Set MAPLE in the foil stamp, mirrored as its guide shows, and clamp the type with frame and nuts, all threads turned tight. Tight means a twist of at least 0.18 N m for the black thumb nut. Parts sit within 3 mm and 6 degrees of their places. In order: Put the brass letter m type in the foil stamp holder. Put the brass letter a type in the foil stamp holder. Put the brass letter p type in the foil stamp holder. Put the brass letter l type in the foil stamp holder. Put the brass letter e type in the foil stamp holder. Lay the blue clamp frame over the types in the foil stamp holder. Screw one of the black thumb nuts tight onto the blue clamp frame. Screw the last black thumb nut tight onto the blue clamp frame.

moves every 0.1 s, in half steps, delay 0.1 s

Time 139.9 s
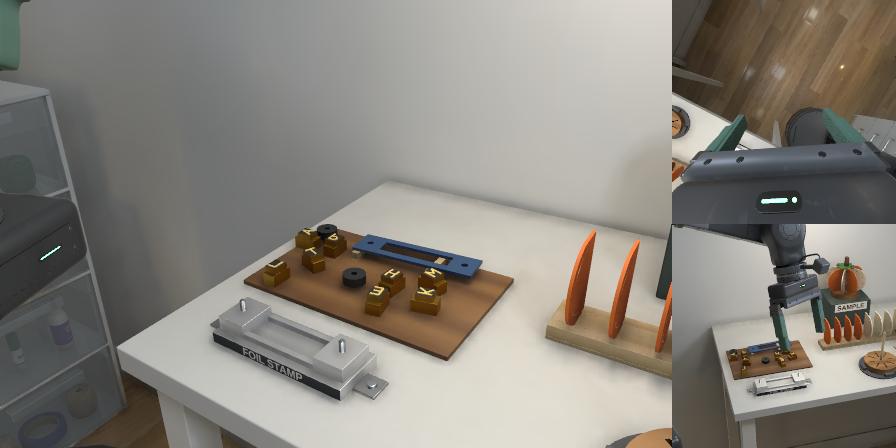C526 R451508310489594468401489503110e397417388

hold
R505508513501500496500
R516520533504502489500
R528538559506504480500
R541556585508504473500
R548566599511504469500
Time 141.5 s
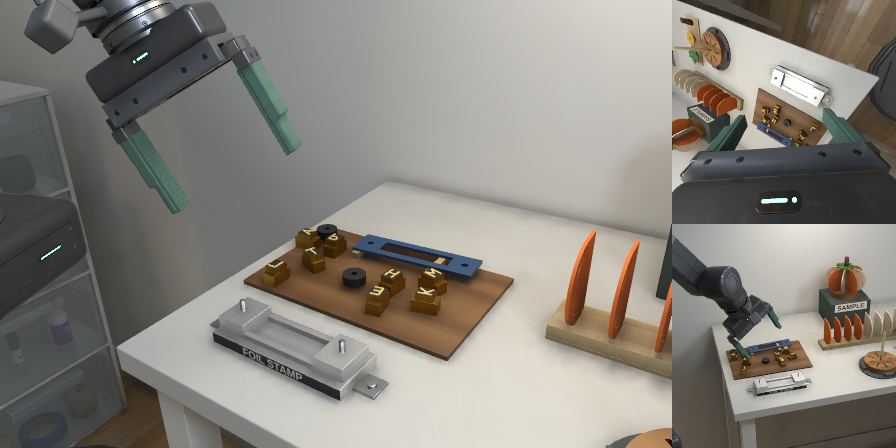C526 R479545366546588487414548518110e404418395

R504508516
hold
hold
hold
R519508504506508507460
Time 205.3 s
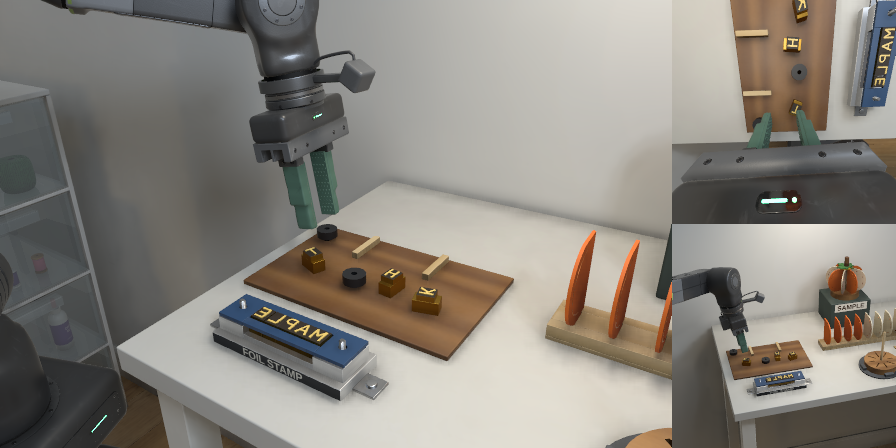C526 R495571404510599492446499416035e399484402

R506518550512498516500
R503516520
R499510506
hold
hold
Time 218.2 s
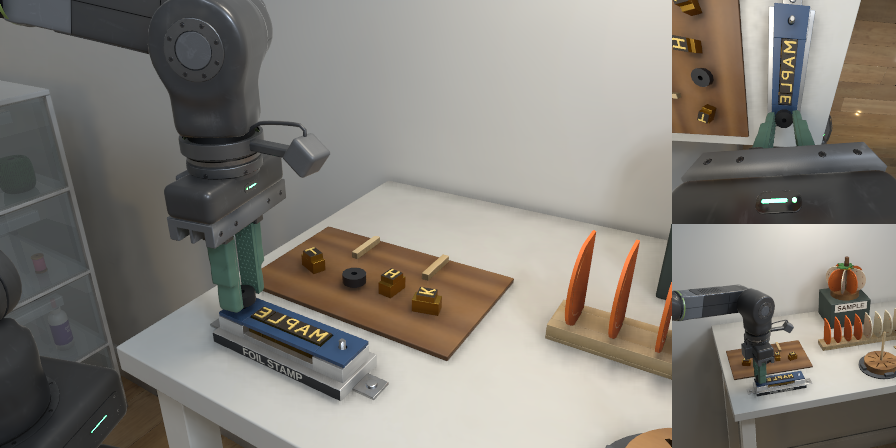C526 R477575367500600500455500411024e395483396

R498500500500594500500
R499500502500616500500
R499500502500620500500
R499500502502620500500
R500500502502620500500
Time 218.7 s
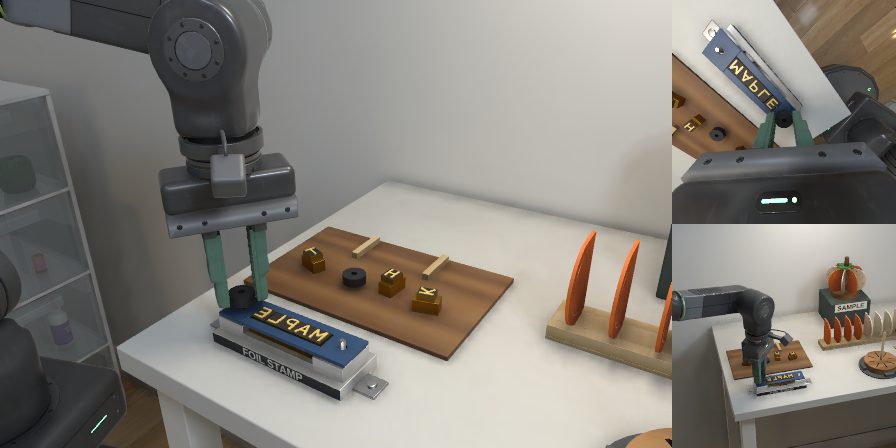C526 R476575367500600499402500480024e395483396

R500500502500620500500
R500500502500620500500
R500500502500620500500
R500500502502620500500
R500500502501620498500
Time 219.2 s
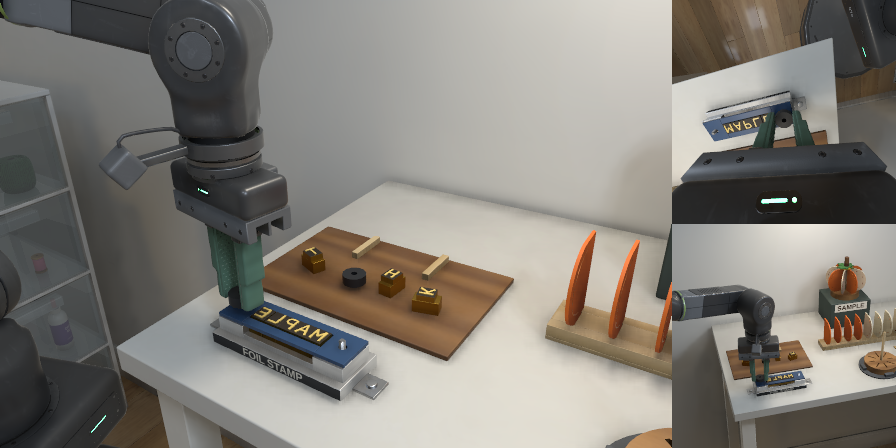C526 R476575367500600500438500578024e395483396

R500500502500620498500
R500500502500620500500
R500500502500620500500
R500500500500622500500
R502500500500622500500
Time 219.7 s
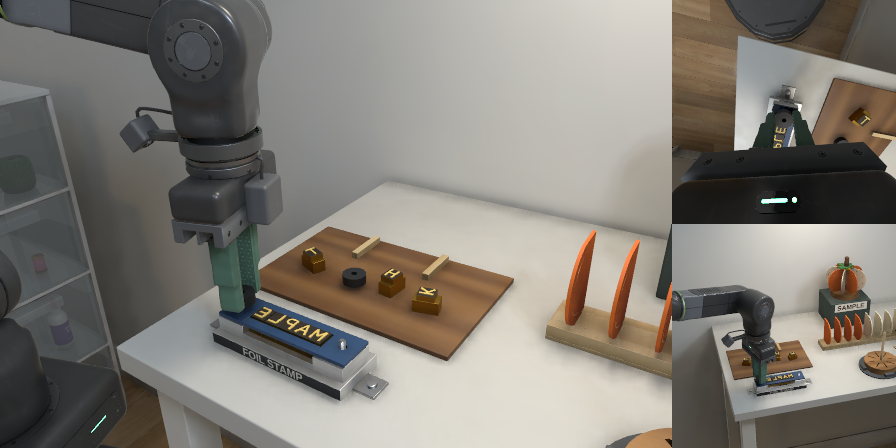C526 R476575368500600500542500591024e395483396

R500500500500620500500
R500500500500620498500
R500500500500620498500
R500500500500620500500
R500500500500620500500
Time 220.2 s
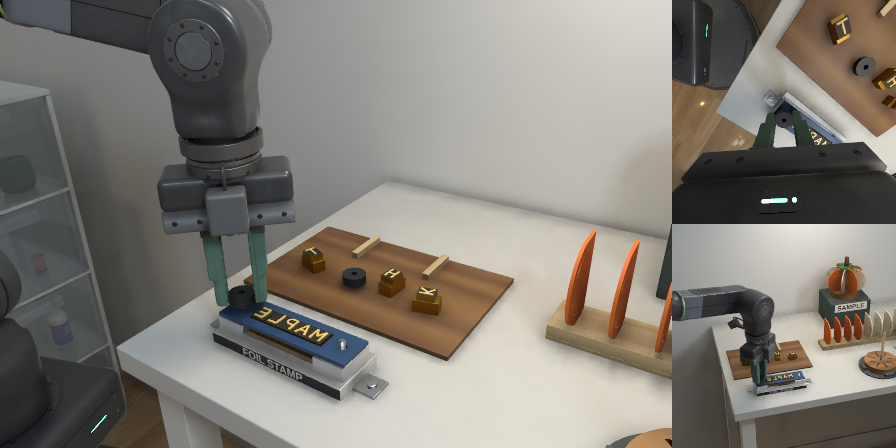C526 R476575368500600500600500502024e395483396

R500500500500620500500
R500500500500620500500
R500500500500620498500
R500500500500620500500
R500500500500614500500
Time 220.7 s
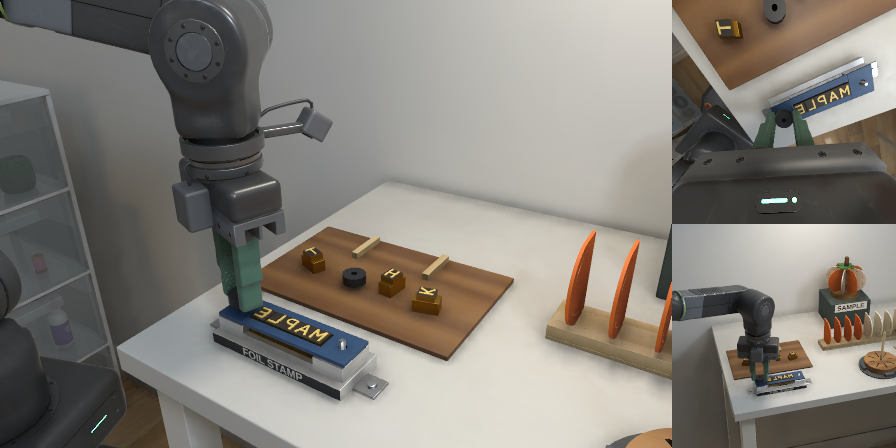C526 R477575368500600500547500412024e395483396

R498500500500572500500
R498500500500526500500
hold
hold
R498500500500500500510
R498500500500500500507
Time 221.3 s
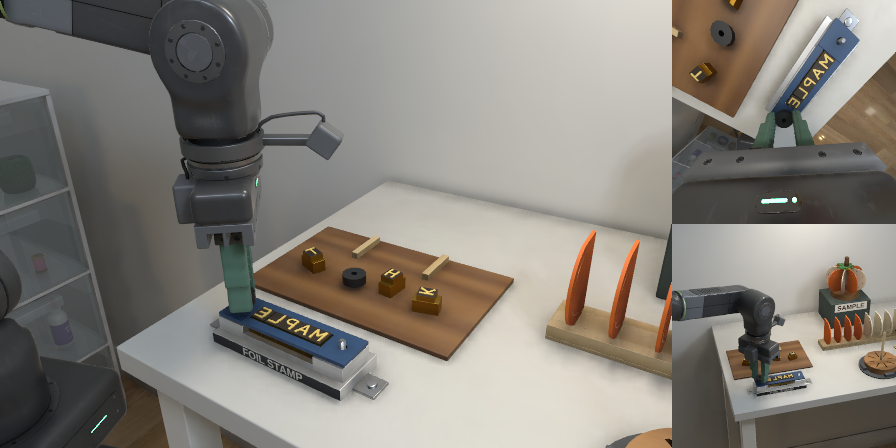C526 R477575367500600500506500400024e395483396

hold
hold
R500500500500492500500
R500500500500452500500
R500500500500406498500
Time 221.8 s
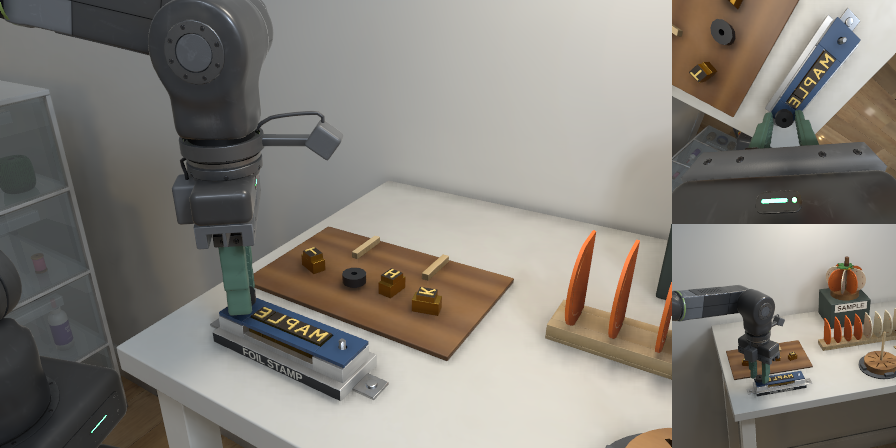C526 R476576368500600500508500400031e395483396

R500498500500384498500
R498498500500380500500
R500500500500380500500
R500500500500380500500
R498500500500380500500
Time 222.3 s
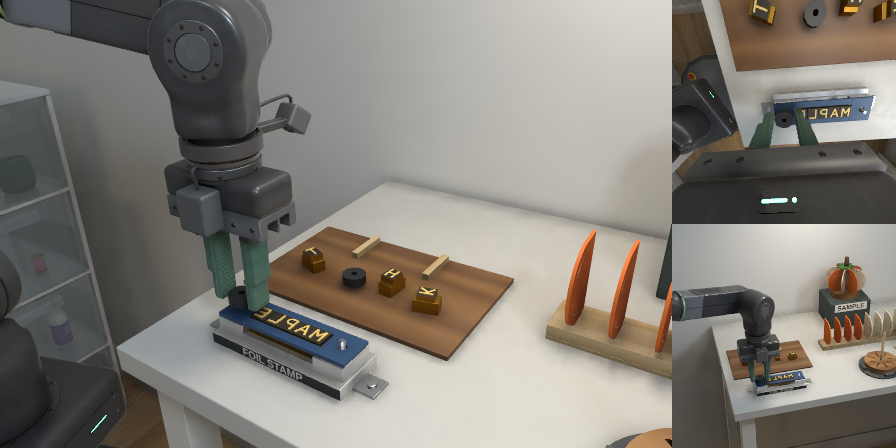C526 R477576368500600500588500452031e395483396

R498498500500380500500
R500498500500380500500
R500500500500380500500
R500500500500380500500
R498500500500380500500
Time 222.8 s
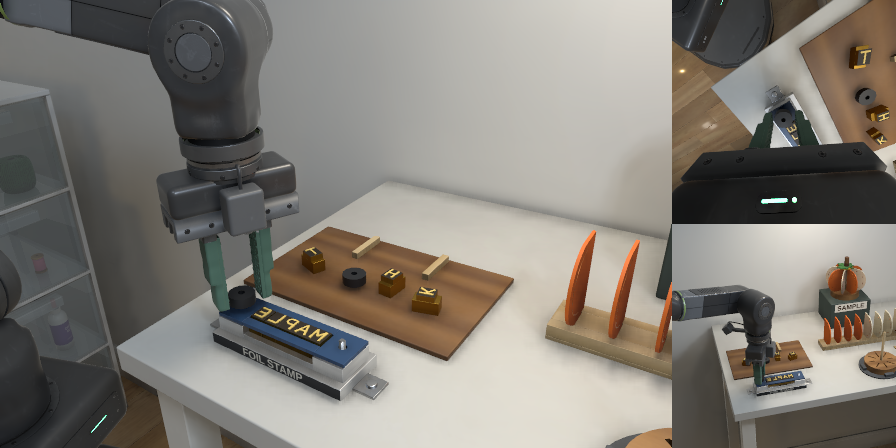C526 R477575368500600500582500557031e395483396

R498500500500380500500
R498500500500380500500
R500498500500380500500
R500498500500380500500
R500500500500380498500
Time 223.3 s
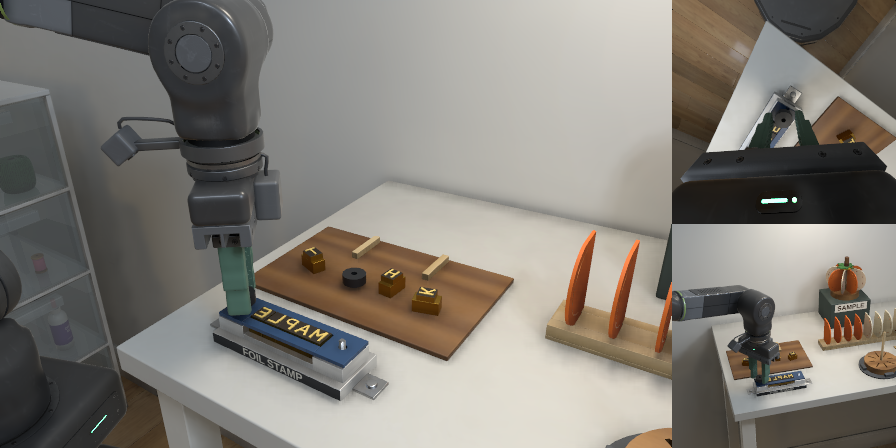C526 R477575368500600500486500599031e395483396

R500500500500380498500
R498498500498380500500
R498498500498378500500
R500500500500378500500
R500500498500380500500
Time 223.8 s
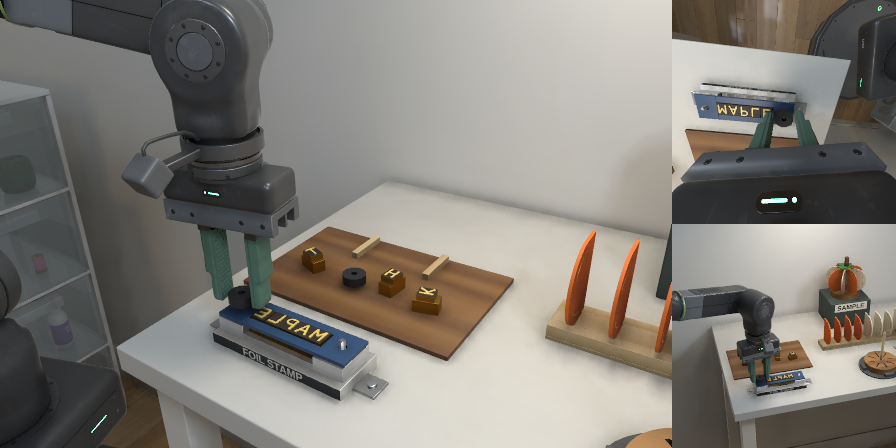C526 R477575368500600500405500531031e395483396

R500500500500380500500
R498500500500380500500
R498500500500380500500
R498498500500388500469
R500498500500430500500
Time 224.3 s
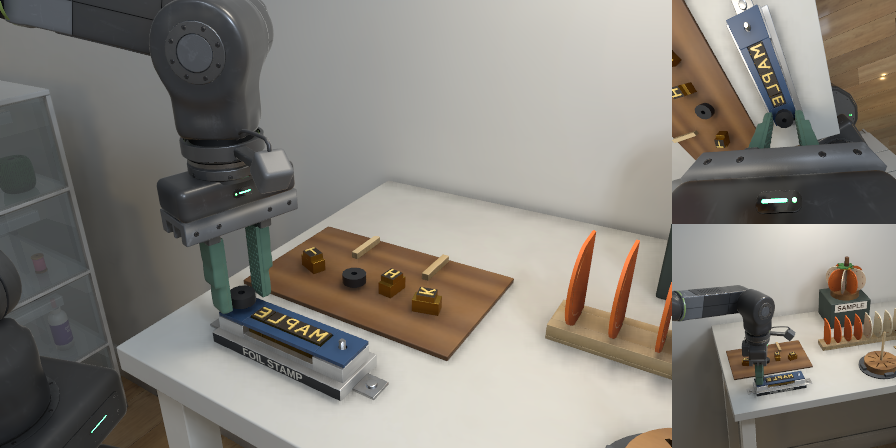C526 R476576368500600500430500429031e395483396

R500500500500474500500
hold
hold
hold
R500500500500508500500
R500500500500550500500
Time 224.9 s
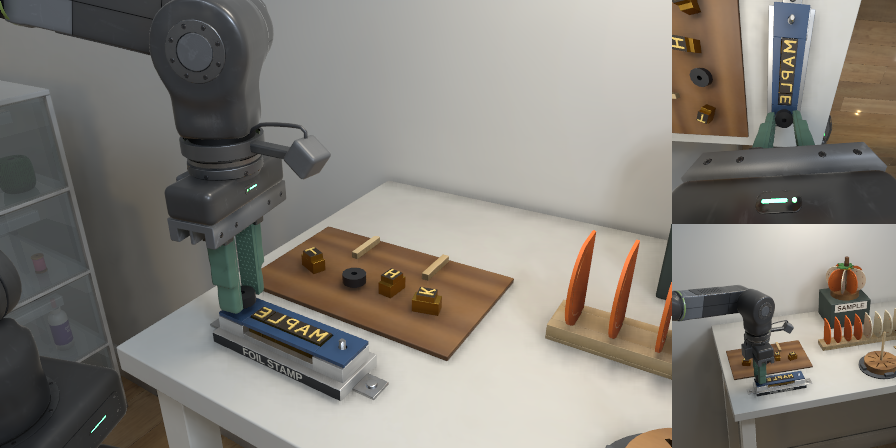C526 R477575367500600500455500411025e395483396

R500500500500594500500
R500500500500616498500
R500500502500620498500
R500500502500620500500
R500500502502620500500
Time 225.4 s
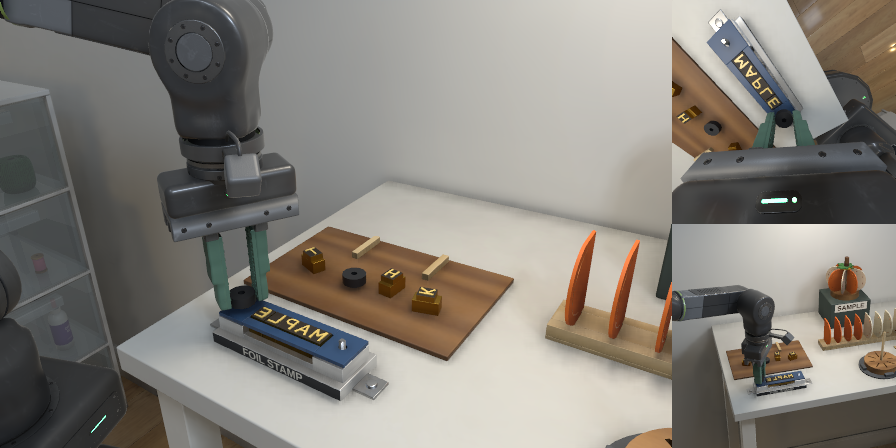C526 R476575367500600499405500469025e395483396

R500500502501620498500
R500500502500620498500
R500500502500620500500
R500500502500620500500
R500500502500620498500
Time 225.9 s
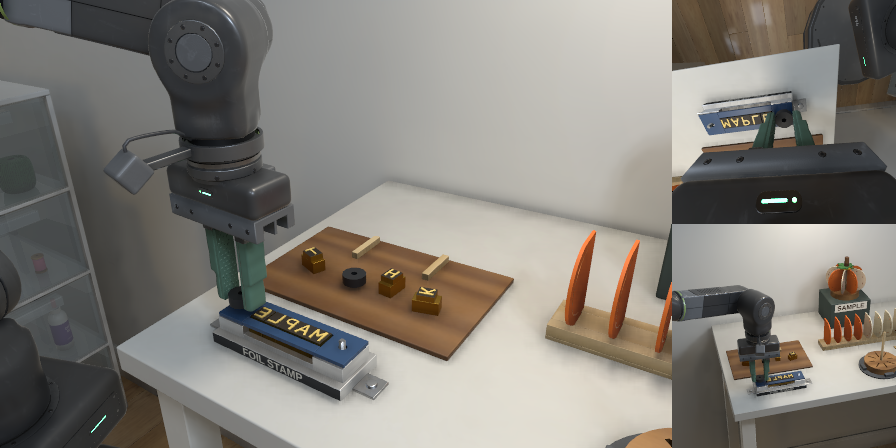C526 R476576367500600500430500571025e395483396

R500500502500620498500
R500500500500620500500
R500500500500620500500
R500500500500620500500
R500500500500620498500
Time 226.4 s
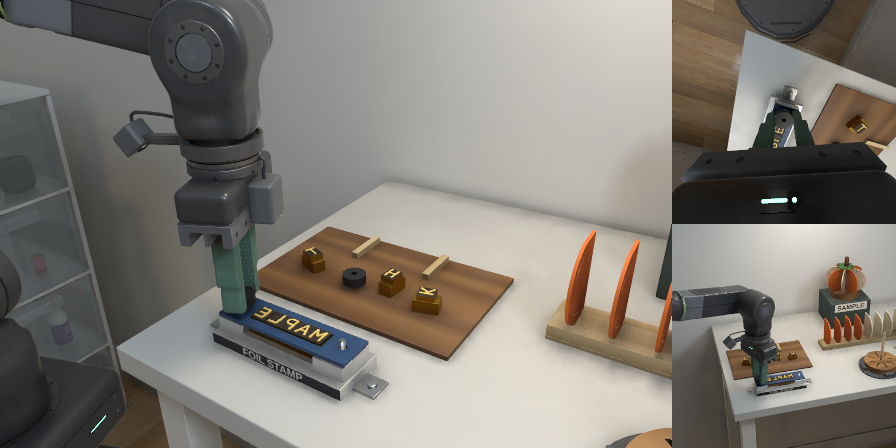C526 R476576367500600500532500595025e395483396

R500500500500622498500
R500500500500622500500
R500500500500620500500
R500500500500620500500
R500500500500620500500
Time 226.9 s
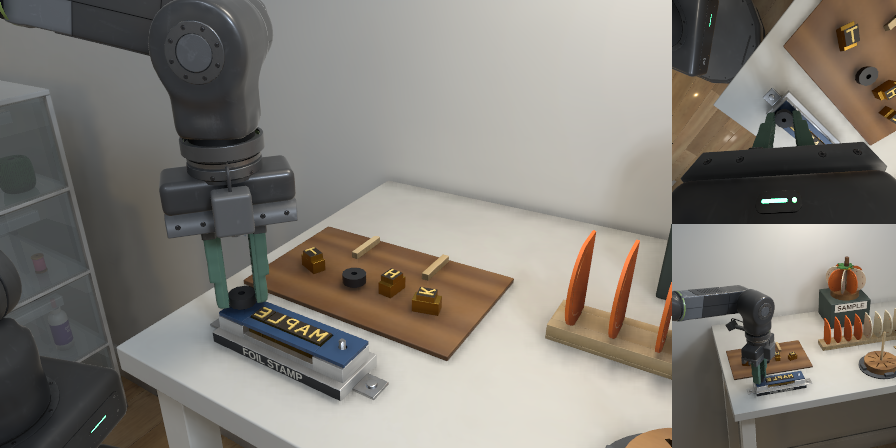C526 R476576368500600500599500513025e395483396

R500500500500620500500
R500500500500620500500
R500500500500620500500
R500500500500620500500
R500500500500612500500
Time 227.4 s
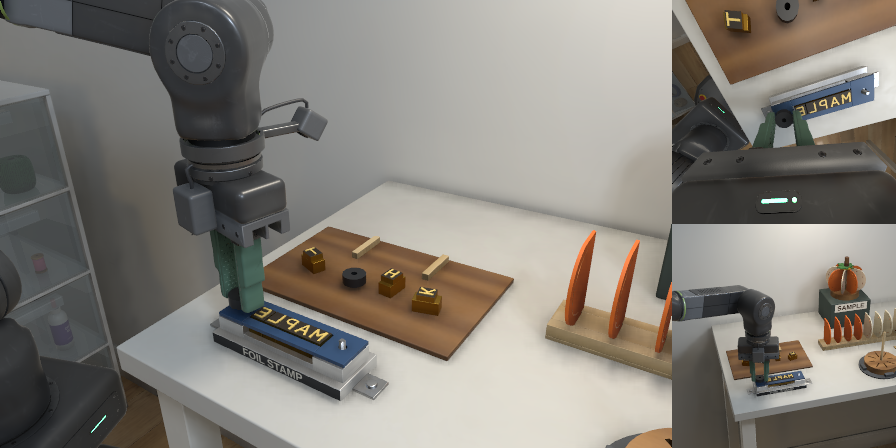C526 R477576368500600500556500417025e395483396

R500500500500572500500
R500500500500528500500
hold
hold
R500500500500500500510
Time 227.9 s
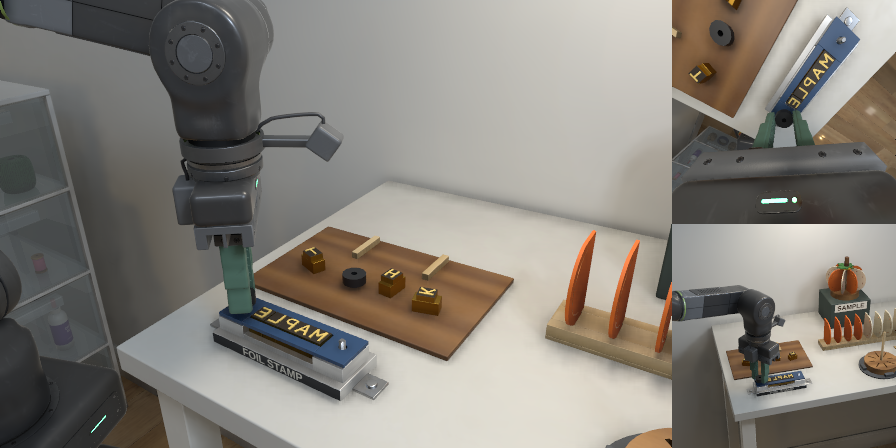C526 R477576367500600500505500400025e395483396

R500500500500500500507
hold
hold
R498500500500492500500
R498500500500450498500
R498500500500406498500
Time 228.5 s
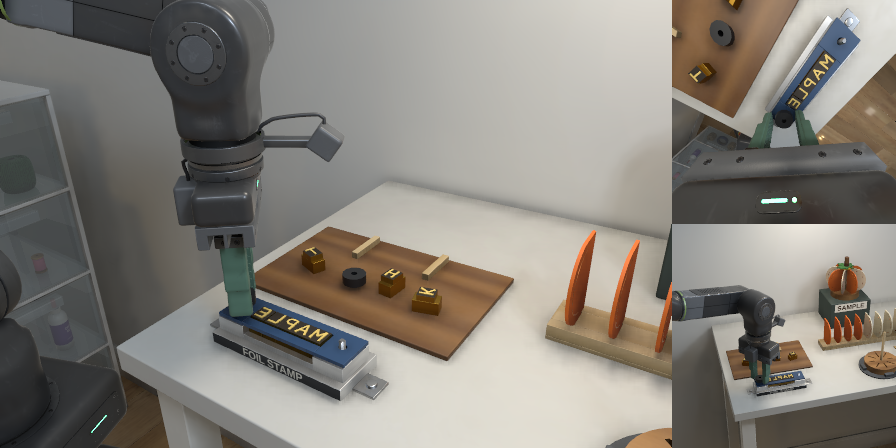C526 R477576367500600500508500400032e396483396

R498500500500384500500
R500498500500380500500
R500498500500380500500
R500500500500380500500
R498500500500380500500
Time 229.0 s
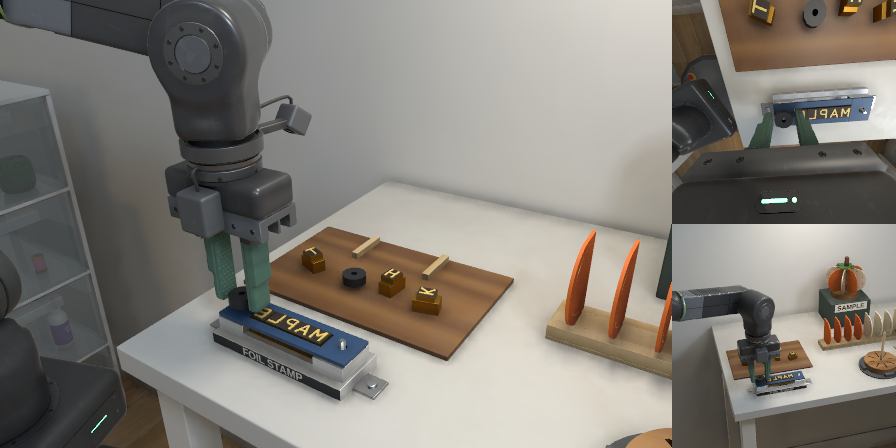C526 R477576367500600500588500452032e395483396

R498500500500380500500
R498498500500380500500
R500500500500380500500
R500500500500380500500
R500500500498380500500
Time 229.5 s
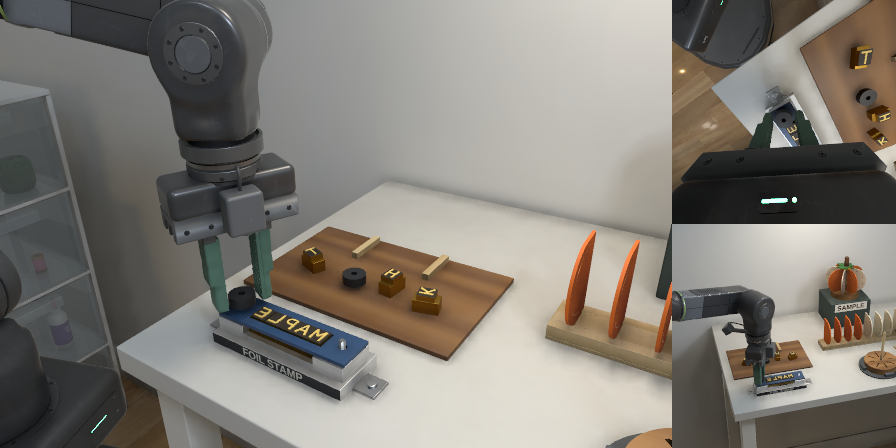C526 R476576368500600500582500557032e395483396

R500498500500380500500
R498498500500380500500
R498500500500380500500
R498500500500380500500
R500500500500380500500
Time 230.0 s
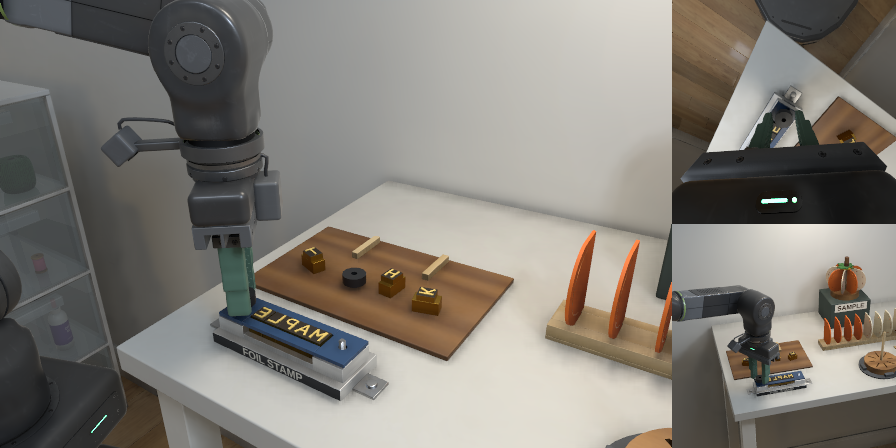C526 R476576368500600500486500599032e395483396

R500500500500380500500
R500500500500378500500
R500498500500378500500
R498498500500380498500
R498500500500380498500
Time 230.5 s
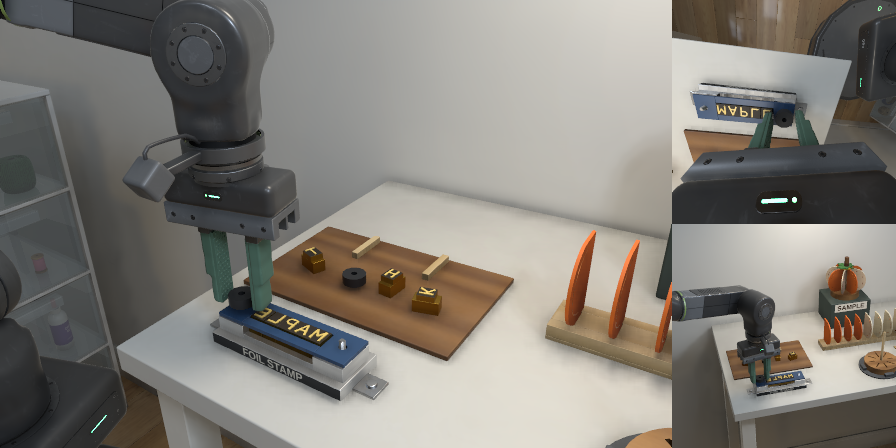C526 R477576368500600500405500531032e396483396

R498500500500380500500
R500500500500380500500
R500498500500380500500
R500498500500388500468
R500500500500430500500
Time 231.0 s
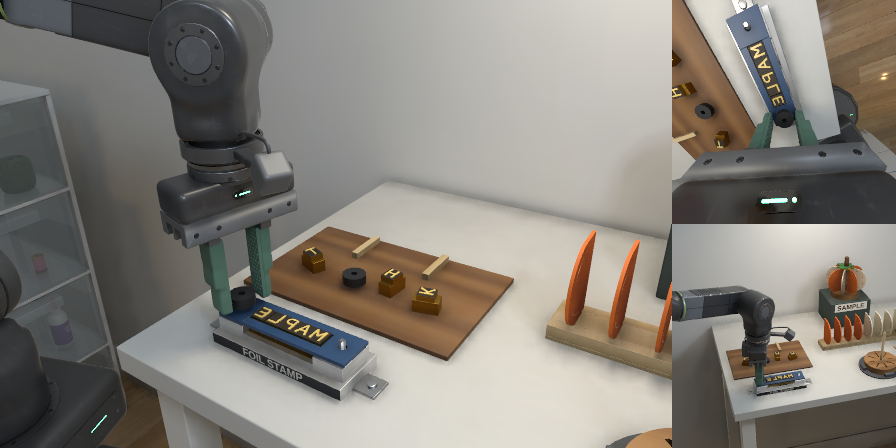C526 R477576368500600500430500429032e395483396

R498500500500474500500
hold
R500500500500508500500
R500500500500550500500
R500500500500594500500
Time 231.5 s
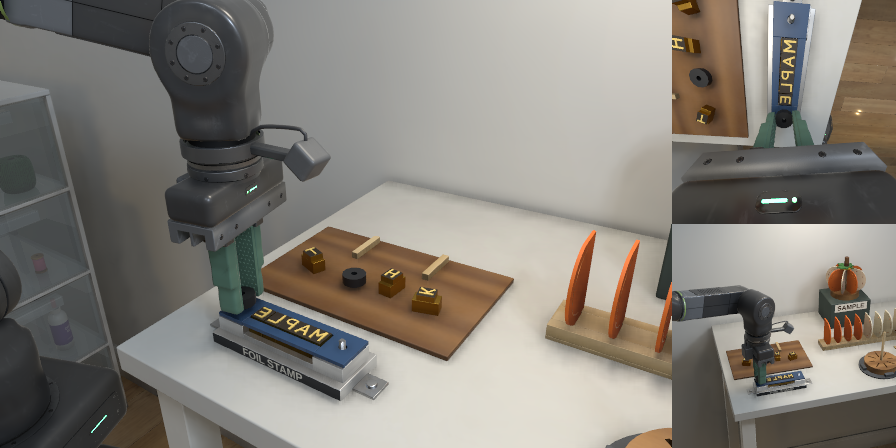C526 R477576367500600500454500411023e395483396

R500500500500616500500
R500500502500620500500
R500500502500620500500
R500500502500620500500
R500500502500620500500
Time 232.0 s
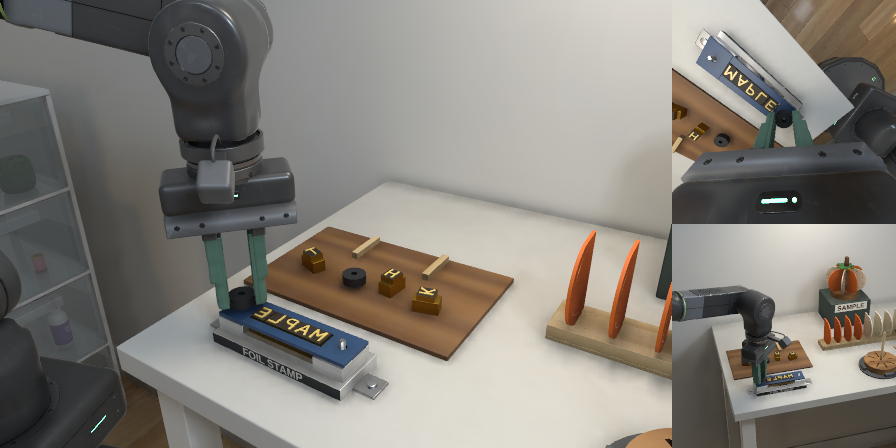C526 R476576367500600500400500490023e395483396

R500500502500620500500
R500500502500620500500
R500500502500620500500
R500500502500620500500
R500500502500622500500
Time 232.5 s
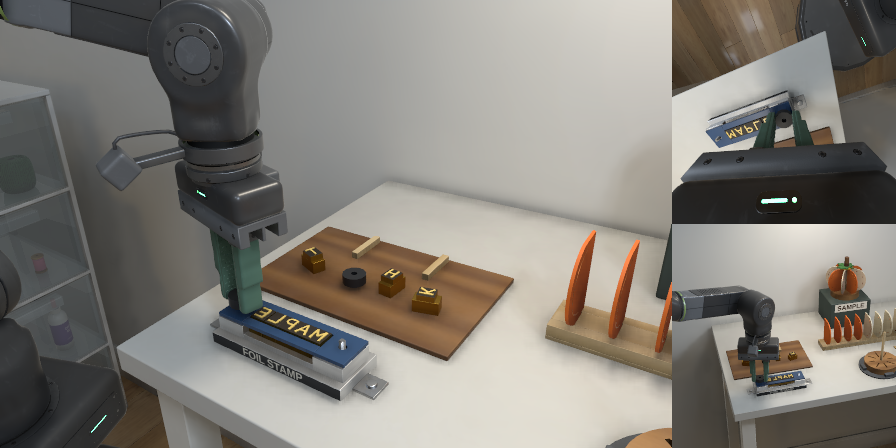C526 R476576367500600500447500585023e395483396

R500500502500622500500
R500500500500620500500
R500500500500620500500
R500500500500620500500
R500500500500620500500
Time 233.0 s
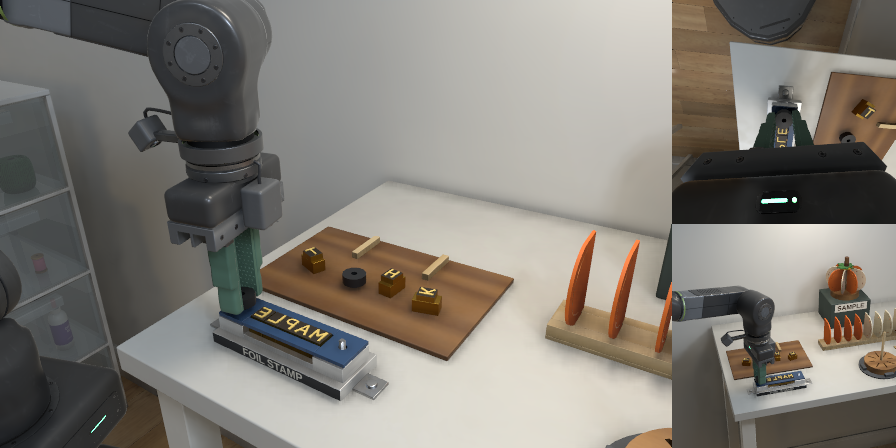C526 R476576368500600500552500585023e395483396

R500500500500620500500
R500500500500620500500
R500500500500620500500
R500500500500620500500
R500500500500620500500
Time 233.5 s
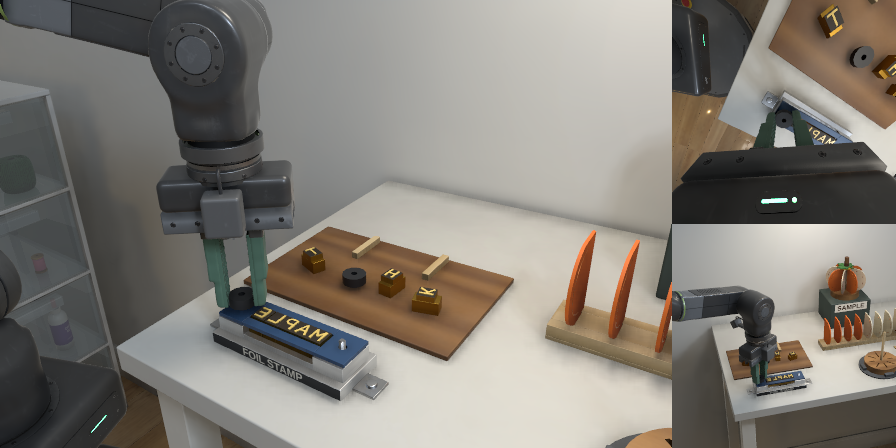C526 R476576368500600500600500491023e395483396

R500500500500620500500
R500500500500620500500
R500500500500622500500
R500500500500614500500
R500500500500572500500
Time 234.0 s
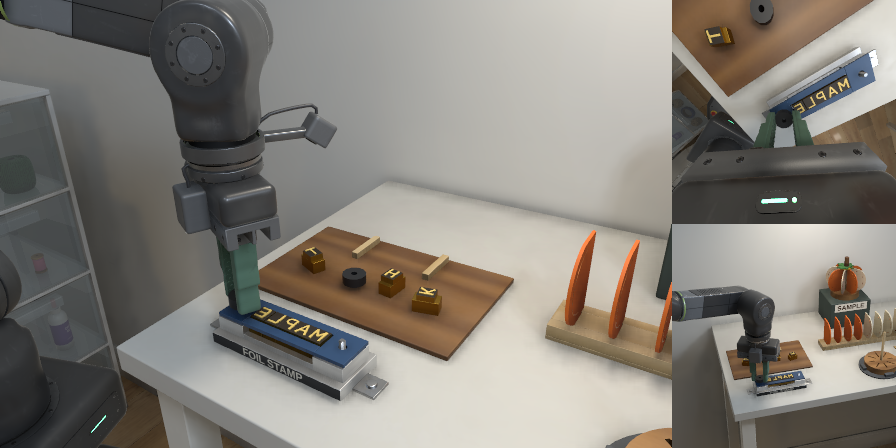C526 R477576367500600500537500407023e395483396

hold
hold
hold
R500500500500500500510
R500500500500500500508
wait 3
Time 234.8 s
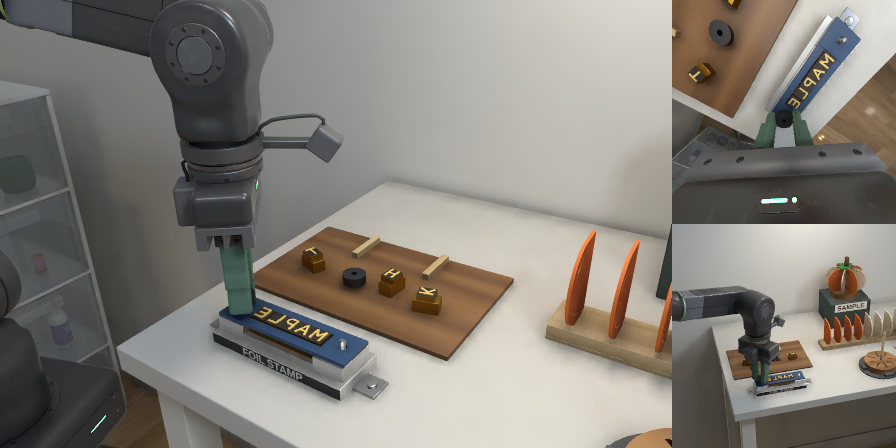C526 R477576367500600500506500400023e396483396

R498500500
R498500500500476500500
R498500500500434500500
R500500500500404500500
R500498500500394500500
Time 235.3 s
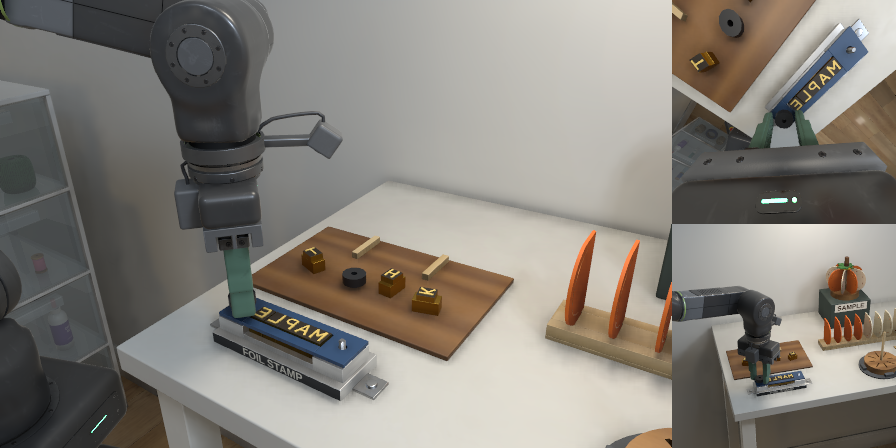C526 R477576367500600500527500404031e396483396

R498498500500394500500
R498500500500394500500
R500500500500394500500
R500500500500392500500
R498498500500392500500
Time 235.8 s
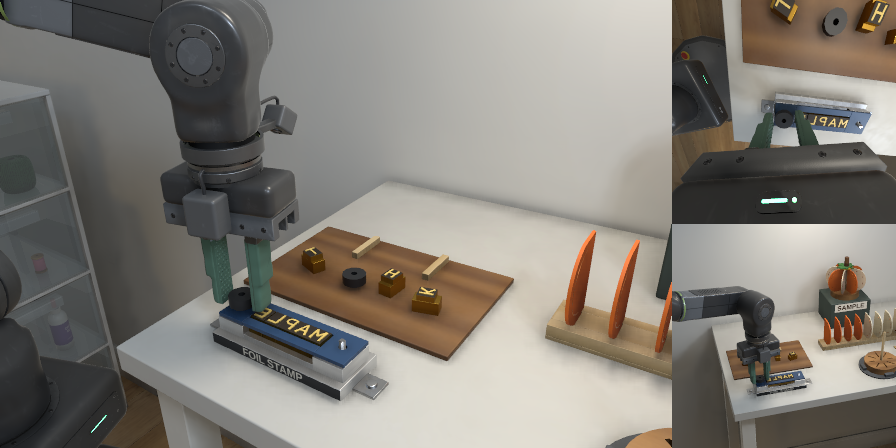C526 R477576368500600500595500469031e395483396

R498498500500394500500
R500500500500394500500
R500500500500392500500
R498500500500392500500
R498498500500394500500
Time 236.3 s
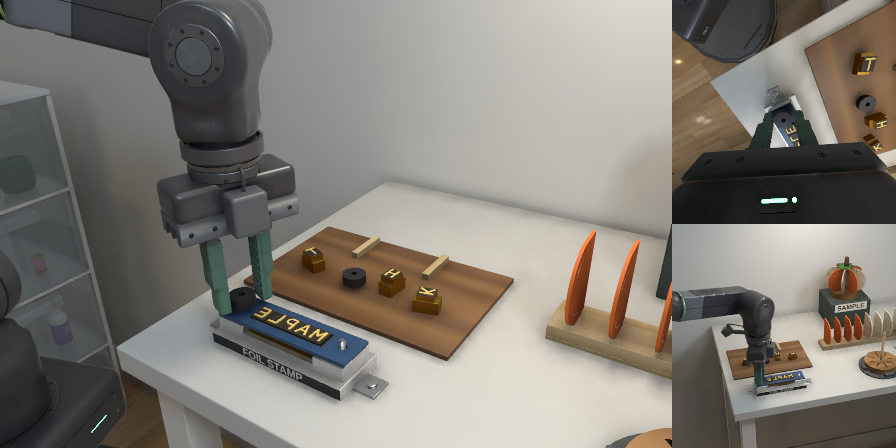C526 R477576368500600500578500562031e395483396

R500500500500394500500
R500500500500392500500
R500500500498416500469
R498498500498458500500
hold
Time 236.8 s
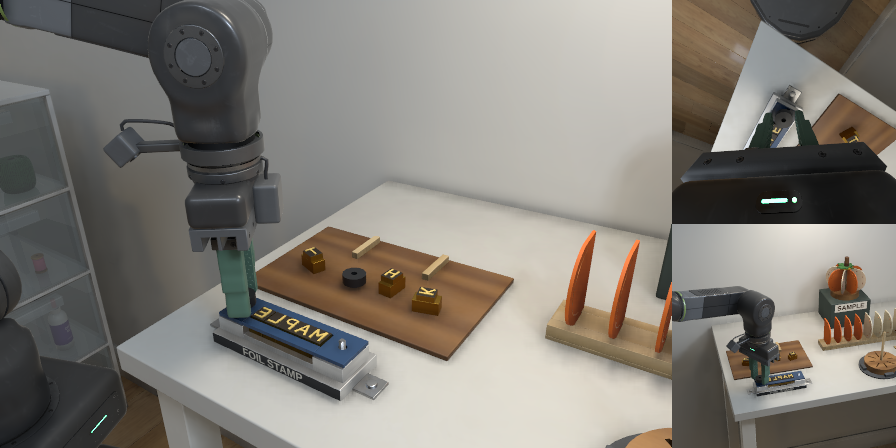C526 R477576368500600500497500600031e395483396

hold
hold
hold
R500500500500526500500
R500500500502574500500
R500500500502606500500
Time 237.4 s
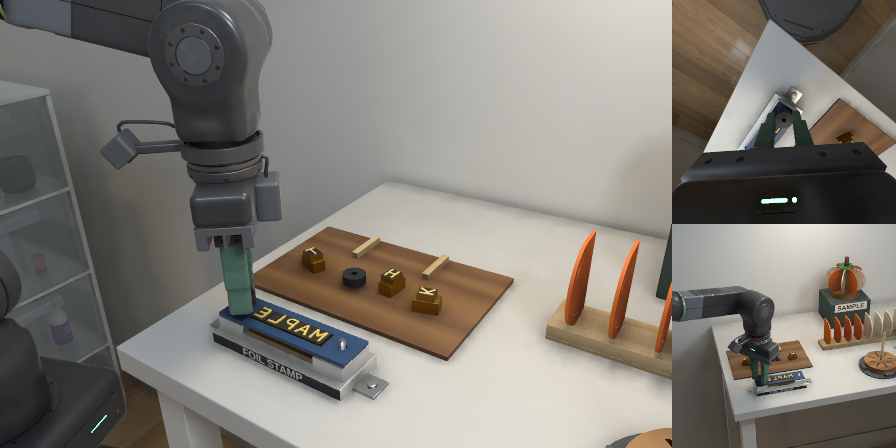C526 R477576367500600499499501600023e395483396

R500500500502616500500
R500500500502618500500
R500500502502620500500
R500500502500620500500
R500500502500618498500
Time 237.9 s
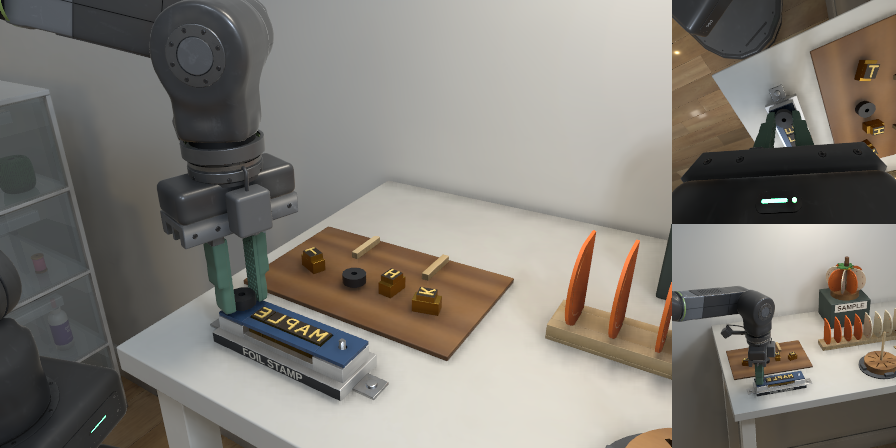C526 R476576367500600500586500551023e396483396

R500500502500618498500
R500500502500620498500
R500500502501594498500
R500500500502548500500
R500500500
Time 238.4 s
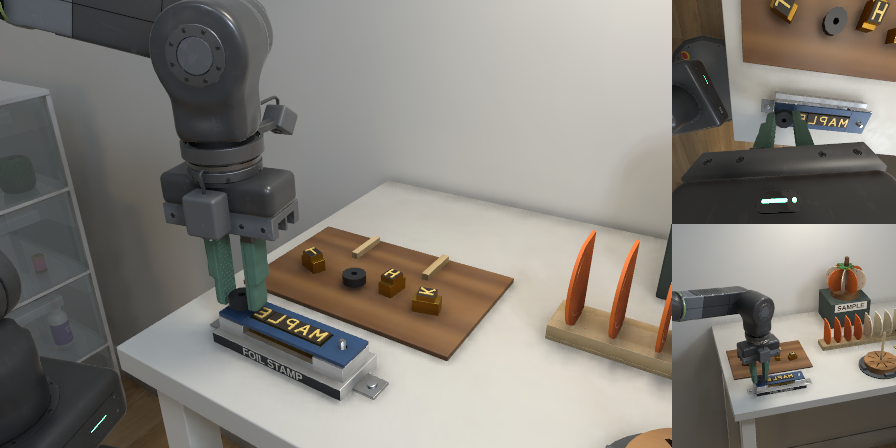C526 R476576367500600500589500454023e395483396

hold
hold
R500500500500502500512
hold
hold
hold
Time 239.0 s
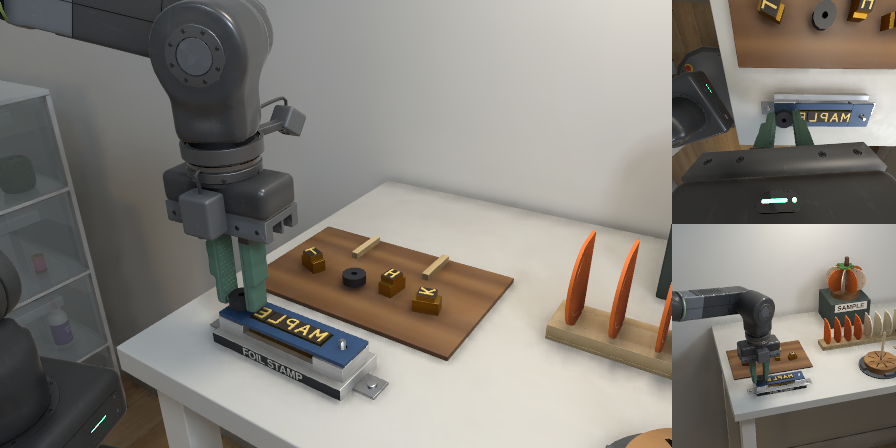C526 R476576367500600500586500449031e396483396

hold
hold
R500480502500494500500
R508464506500482500500
R523470517500450500500
R537488526500418500500
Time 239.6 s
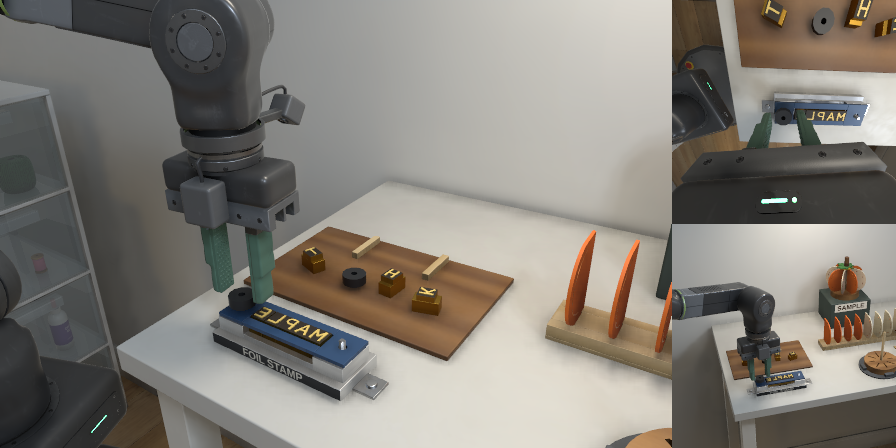C526 R477572368500600500589500454035e395483396

R544498531500400500500
R546500530500398500500
R546500530500398500500
R544498531500398498500
R545498533500396500500
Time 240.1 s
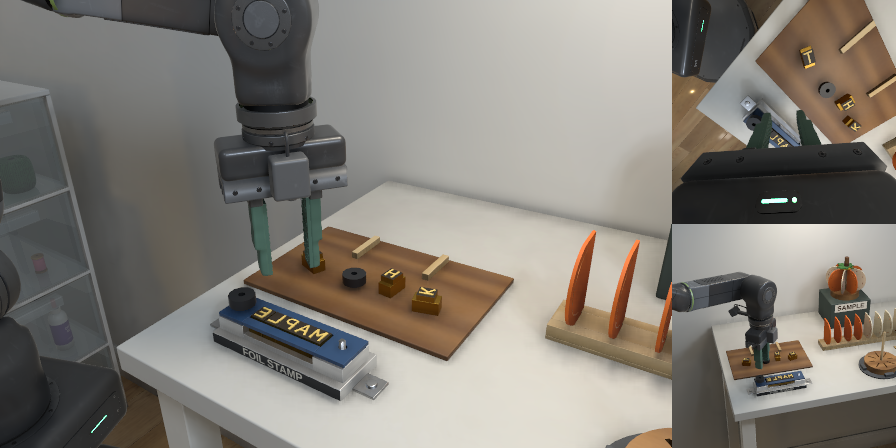C526 R489571375500600500593500537035e403485397

R545500533500396500500
R544500531500398500500
R542500529502402500500
R532508521502426500500
R520518514500454500500
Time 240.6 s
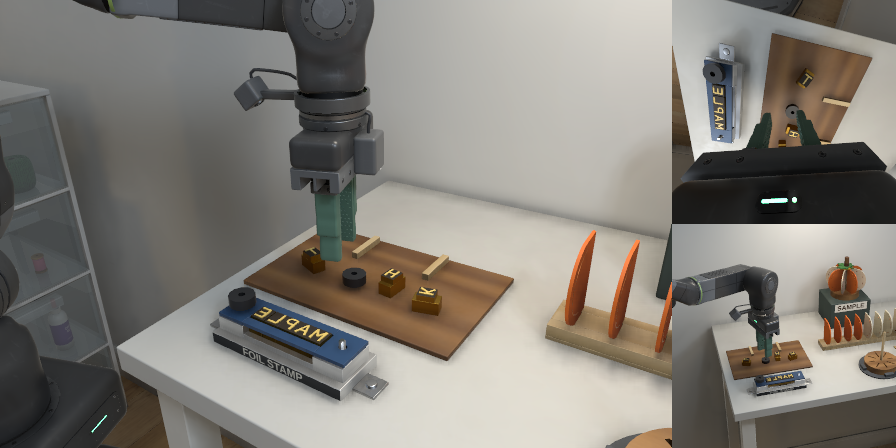C526 R501571384500600500524500597035e413487399

R508514506500478498500
R500510502
hold
R498500499500500500500
hold
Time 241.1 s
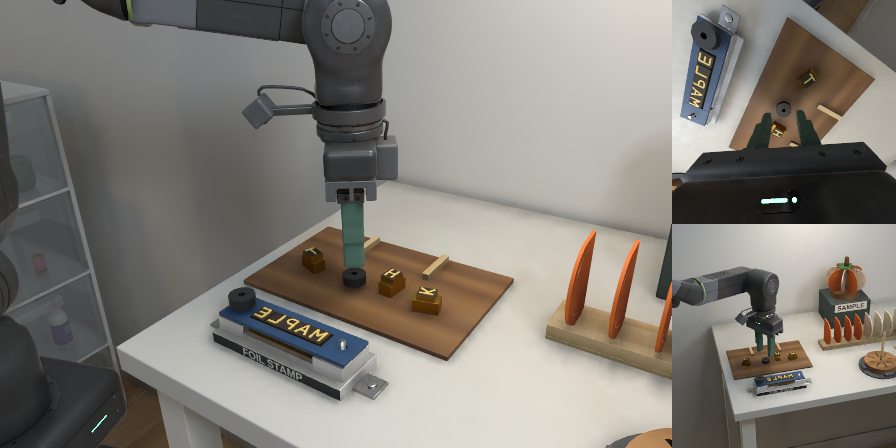C526 R504574386500600500503500600035e416488399

hold
hold
R498510500500512500500
R498520500500520500500
R498524499500516500500
R498522499
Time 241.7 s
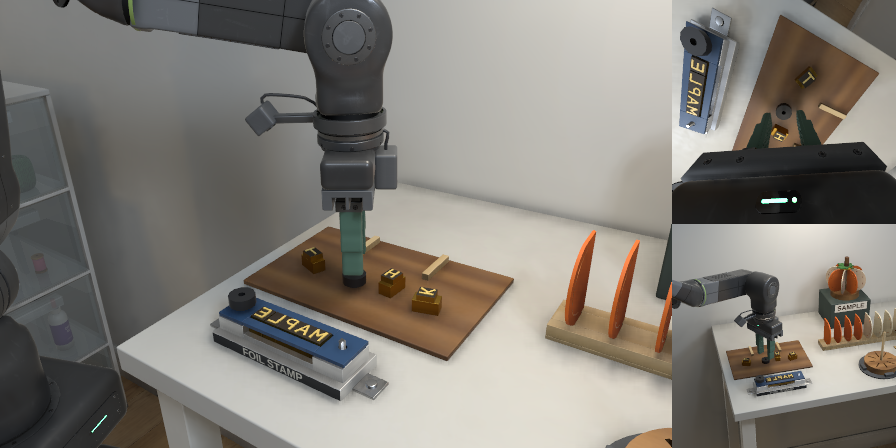C526 R504577386500600500511500599035e417488399

R498520500
R498518500
hold
R500504498
hold
